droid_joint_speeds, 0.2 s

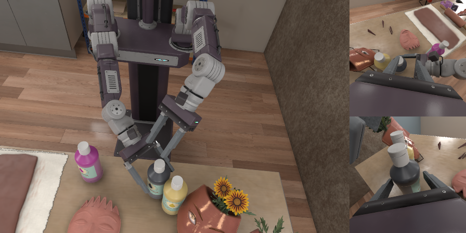R joints -17 78 39 72 27 93, 711 134 85, 56 63 -54, 75 -67 0, 98. L joints 6 51 50 35 56 118, 680 124 228, 47 -43 -77, -68 -74 0, 54. Torso joints 718. Camera 1074 141 836, -65 3 -76, -6 99 9

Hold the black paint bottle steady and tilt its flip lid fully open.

[-0.01, 0.08, -0.17, -0.17, 0.02, 0.20, 0.11, 0.00, 0.01, -0.01, 0.00, 0.00, 0.00, 0.51, 0.000]
